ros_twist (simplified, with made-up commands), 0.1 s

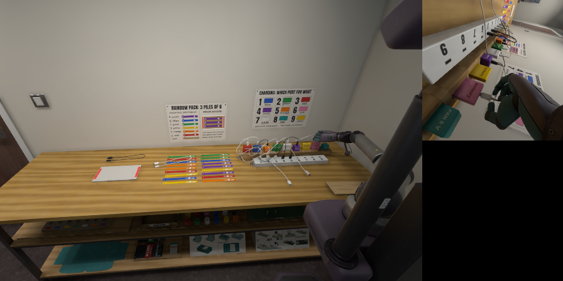R 784 -195 133, 90 7 -44, -8 100 0, 8, tips 18 31 107, 17 64 108, 6 43 74, -10 41 65, -22 40 58. Base. Camera -382 535 823, 85 1 -52, 0 -100 0

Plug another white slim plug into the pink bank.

twist: {linear: {x: 0.001, y: 0.006, z: -0.009}, angular: {x: 0.00, y: 0.00, z: 0.00}}
gripper: {position: 0.000}
thumb: {thumb_x: 0.000, thumb_y: 0.000, thumb_z: 0.000}
index: {index_x: 0.000, index_y: 0.000, index_z: 0.000}
middle: {middle_x: 0.000, middle_y: 0.000, middle_z: 0.000}
ring: {ring_x: 0.000, ring_y: 0.000, ring_z: 0.000}
little: {little_x: 0.000, little_y: 0.000, little_z: 0.000}
cmd_vel: {linear: {x: 0.000, y: 0.000}, angular: {z: 0.00}}
